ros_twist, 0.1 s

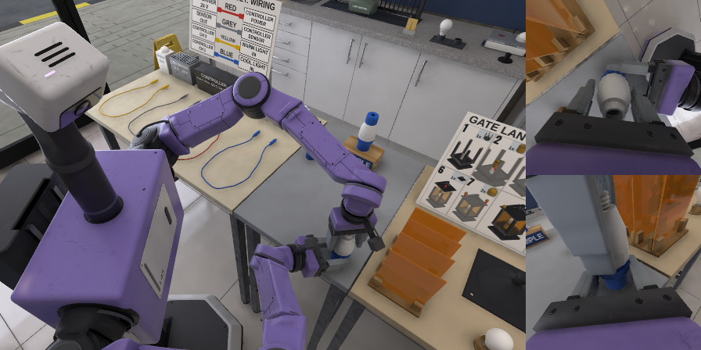R 551 61 30, 93 25 -26, 25 -97 0, 53. L 551 61 79, 0 0 -100, -100 -10 0, 64. Base. Camera 339 -349 769, 1 68 -73, 100 -2 0

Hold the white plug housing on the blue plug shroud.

right_twist: {linear: {x: 0.000, y: 0.000, z: 0.000}, angular: {x: 0.00, y: 0.00, z: 0.00}}
right_gripper: {position: 0.043}
left_twist: {linear: {x: 0.000, y: 0.000, z: 0.000}, angular: {x: 0.01, y: 0.01, z: 2.05}}
left_gripper: {position: 0.064}
cmd_vel: {linear: {x: 0.000, y: 0.000}, angular: {z: 0.00}}
